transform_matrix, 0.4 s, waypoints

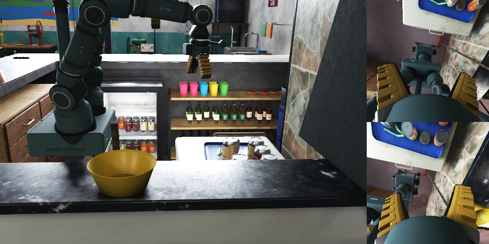R 545 -297 1275, -1 0 -100, 35 -94 -1, 79. L 393 -22 1421, 0 0 -100, 0 -100 0, 87. Camera 419 -1458 1469, 6 95 -30, 100 -6 1
right matrix: 0.936 0.352 -0.008 0.545 0.352 -0.936 0.004 -0.297 -0.007 -0.007 -1.000 1.275; gripper: 0.079
left matrix: 1.000 0.000 0.001 0.393 0.000 -1.000 0.000 -0.022 0.001 0.000 -1.000 1.421; gripper: 0.087

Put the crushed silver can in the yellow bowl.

right matrix: 0.844 0.537 0.001 0.641 0.537 -0.844 0.004 -0.264 0.003 -0.003 -1.000 1.157; gripper: 0.074
left matrix: 1.000 0.000 0.000 0.393 0.000 -1.000 0.000 -0.021 0.000 0.000 -1.000 1.421
